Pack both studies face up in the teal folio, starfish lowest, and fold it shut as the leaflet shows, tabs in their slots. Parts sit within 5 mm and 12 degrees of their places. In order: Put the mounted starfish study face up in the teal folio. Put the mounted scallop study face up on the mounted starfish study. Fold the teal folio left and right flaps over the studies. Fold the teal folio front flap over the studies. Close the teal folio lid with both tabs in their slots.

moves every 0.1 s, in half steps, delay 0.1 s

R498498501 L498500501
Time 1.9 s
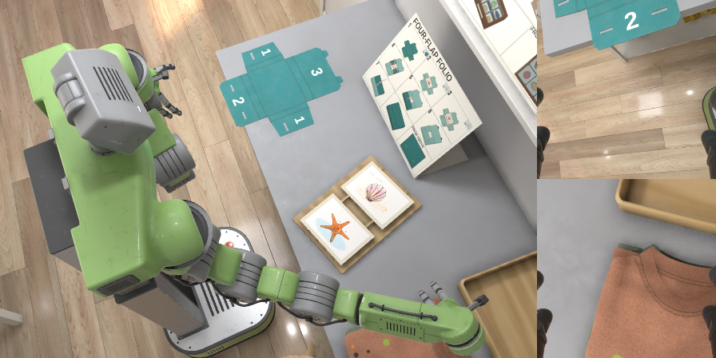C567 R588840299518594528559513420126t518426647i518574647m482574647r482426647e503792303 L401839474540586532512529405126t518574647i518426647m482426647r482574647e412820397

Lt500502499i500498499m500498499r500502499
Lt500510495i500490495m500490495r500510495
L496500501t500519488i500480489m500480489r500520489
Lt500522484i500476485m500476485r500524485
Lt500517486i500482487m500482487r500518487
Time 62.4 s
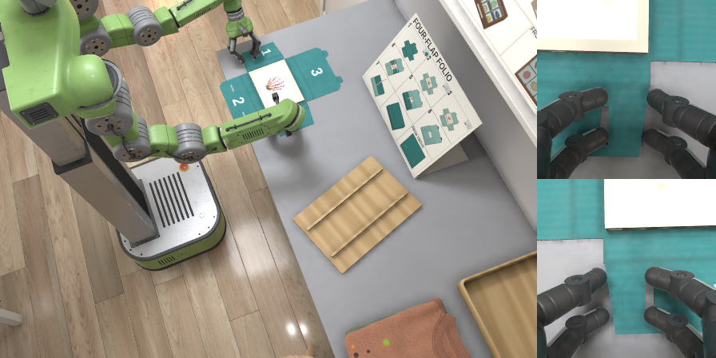C567 R484884465486591540594500535029t518477647i518523646m482522646r482477646e418832424 L457884538515591460406500465030t518523647i518477647m482478646r482523646e380823526

R500502500t500503499i500498500m500498500r500502500 L500502500t500496499i500503500m500502500r500498500
R503504501t500509499i500492500m500492500r500508500 L501504502t500491499i500508500m500508500r500492500
Rt500511500i500489500m500489500r500511500 Lt500489500i500511500m500511500r500489500
Rt500501500i500496500m500496500r500505500 L500504500t500498499i500504499m500503499r500496499
Rt500506498i500490497m500490497r500510497 Lt500491496i500515494m500514494r500485494
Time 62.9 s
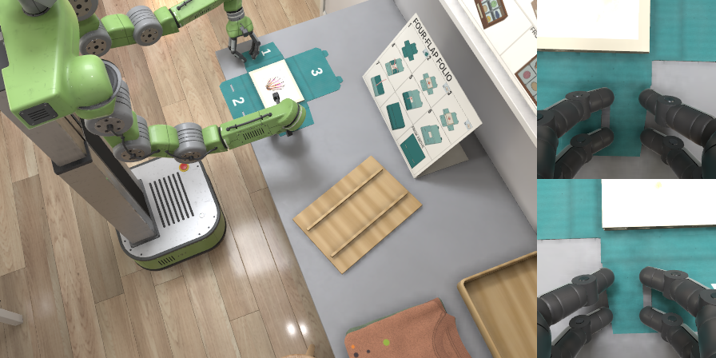C567 R485884465486591539594500535015t518485646i518516647m482517646r482482646e419832424 L457884539515591461406500465015t518515646i518484647m482484646r482518646e381822526

Rt500513494i500481491m500479491r500521491 Lt500484492i500524488m500525488r500474488
Rt500521490i500471484m500468483r500532483 Lt500479490i500529483m500534482r500465482
R497506499t500517491i500476486m500466481r500535481 L499506498t500487494i500518490m500530485r500468485
R498508501t500509495i500486493m500473487r500527487 Lt500495498i500508496m500522491r500477491
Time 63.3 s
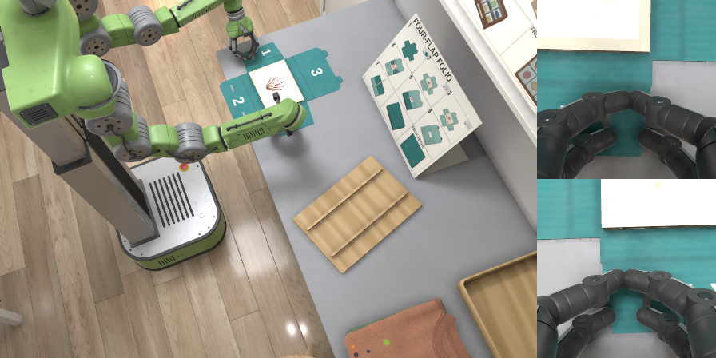C567 R485884465486591539594500535000t518493643i518504642m482516647r482482646e419832424 L458884539515591461406500465000t518507643i518496642m482484646r482518646e381822526

Rt500502499i500497498m500483493r500518493 L499508498t500502501i500498501m500512496r500487496
Rt500495501i500507502m500493497r500508497 Lt500507502i500491503m500504499r500495499
Rt500493502i500509503m500496498r500505498
Lt500501500i500499500m500510497r500489497
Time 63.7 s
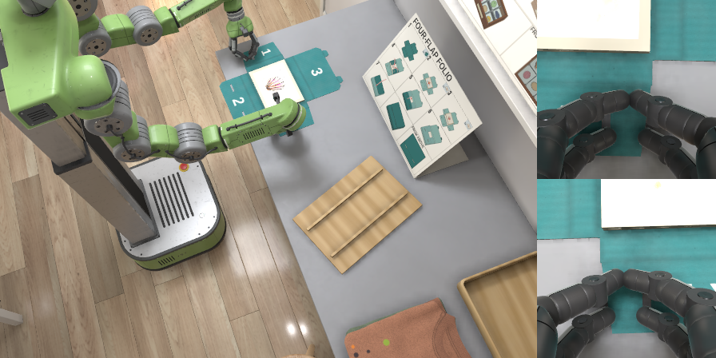C567 R485884465486591539594500535000t518492644i518506643m482516647r482482646e419832424 L458884539515591461406500465000t518510644i518493643m482484646r482518646e381822526

R497508499t500506498i500492497m500484494r500517494 Lt500488495i500516492m500522490r500476490
Rt500517492i500477488m500472486r500530486 Lt500480489i500528484m500533481r500465481
Rt500520490i500473484m500466482r500535482 Lt500484491i500522487m500534481
Rt500511494i500484490m500470485r500531485 Lt500492496i500511494m500525488r500473488
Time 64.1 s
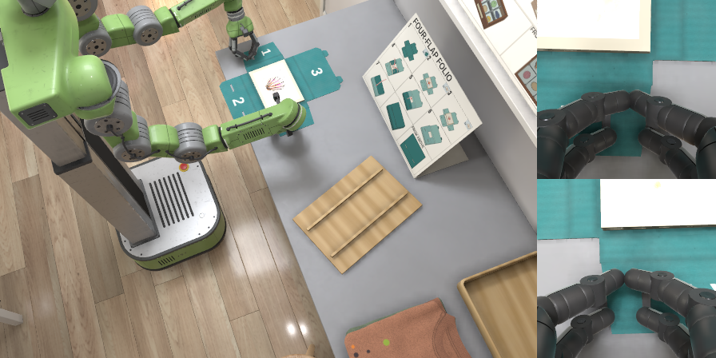C567 R485884465486591539594500535000t518493643i518504642m482516646r482482646e419832424 L458884539515591461406500465000t518507643i518497641m482484646r482518646e381822526

Rt500504498i500494497m500479491r500522492 Lt500500499i500501500m500516494r500483494
Rt500497501i500503501m500489496r500513496 Lt500507502i500492503m500506498r500493498
Rt500492502i500510504m500496499r500506499 Lt500507503i500490504m500504499r500494499
Lt500505502i500492503
Rt500501499i500499499m500489496r500513496 Lt500492497i500510496m500517493r500481493
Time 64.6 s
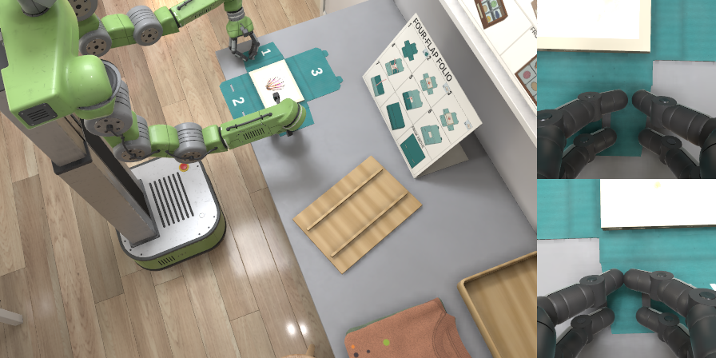C567 R485884465486591539594500535002t518490644i518507643m482515646r482482646e419832424 L458884539515591461406500465006t518513644i518491644m482484646r482518646e381822526

Rt500513494i500482491m500476489r500525489 Lt500482491i500524487m500529485r500469485
Rt500521490i500472484m500466481r500536482 Lt500481490i500527484m500534481r500465481
Rt500515492i500479487 Lt500489495i500516491m500530485r500469485
Rt500507497i500489495m500475488r500527488 Lt500496498i500506497m500521491r500478491
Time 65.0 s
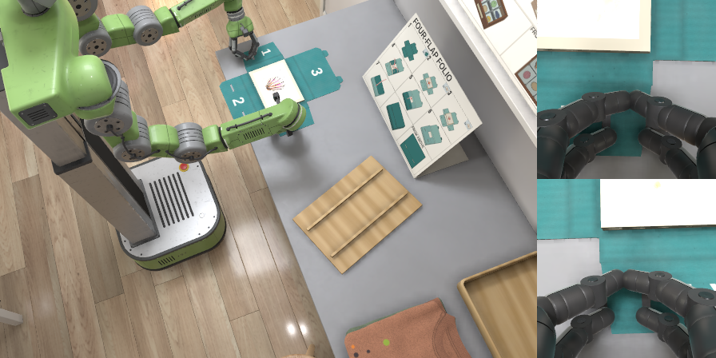C567 R485884465486591539594500535000t518493642i518504641m482515646r482482646e419832424 L458884539515591461406500465000t518507642i518497641m482484646r482518646e381822526

Rt500499500i500499500m500484494r500518494 Lt500503501i500496502m500511496r500487496
Rt500493503i500509504m500494498r500507498 Lt500508503i500490504m500504499r500494499
Rt500493503i500510504m500496499r500506499
Rt500495502i500508503 Lt500499500i500501500m500511496r500488496
Rt500508497i500490495m500482493r500519493 Lt500487494i500517491m500523489r500475489
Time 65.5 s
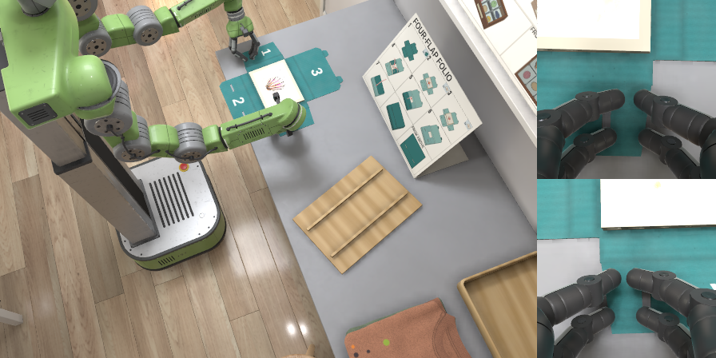C567 R485884465486591539594500535007t518487645i518510644m482516646r482482646e419832424 L458884539515591461406500465009t518514645i518489645m482484646r482518646e381822526

Rt500518491i500475486m500470485r500531485 Lt500479489i500528483m500534481r500465481
Rt500519490i500473484m500466481r500535481 Li500521487
Rt500511494i500485491m500470484r500531484 Lt500493497i500510495m500525488r500473488
Rt500504498i500494498m500479491r500522491 Lt500501500i500501500m500516494r500482494
R496504501t500497501i500504502m500489496r500513496 L499504498500500500500t500507502i500491504m500506498r500493498
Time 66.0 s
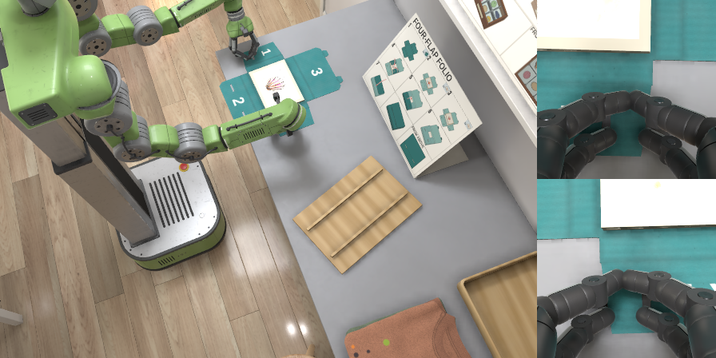C567 R485884465486591539594500535000t518493642i518503641m482515646r482482646e419832424 L458884539515591461406500465000t518507642i518497641m482484646r482518646e381822526

R496498501497500499500t500492503i500511504m500496499r500506499 L499498498503500501500t500508503i500490504m500504499r500494499
R495492503494500499500 L499492496507500503500t500501500i500497501m500509496r500489496
R495486503491500497500t500499500i500501500m500490496r500511496 L498486494509500503500t500489495i500515493m500522490r500476490
R494480506487500494500t500512494i500483492m500477489r500523489 L499480491513500506500t500479490i500527484m500534481r500465481
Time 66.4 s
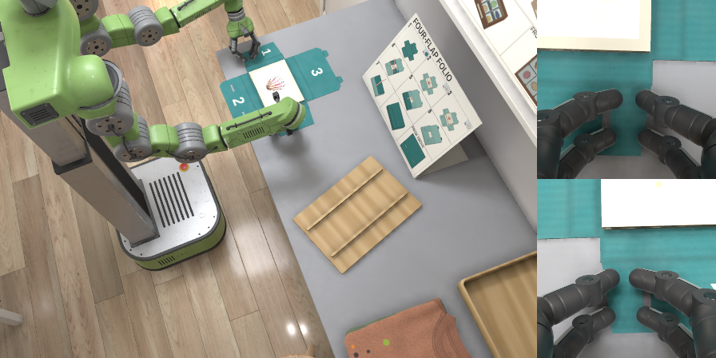C567 R485883465486592537594500534010t518486645i518512644m482516647r482482647e419832424 L458883539514592463406500465009t518514645i518489644m482484646r482518646e381822526

R493478507484500494500t500521489i500471484m500466480r500535481 L499476491516500506500t500484492
R494476509481500493500i500477487 L502476489519500507500t500492497i500511494m500527487r500473487
R493474512478500493500t500508496i500489494m500473486r500527487 L504474488522500507500t500499500i500502499m500517493r500482493
R494474516477500491500t500501500i500499500m500482492r500518493 L504474485523500509500t500507502i500492503m500507497r500492497
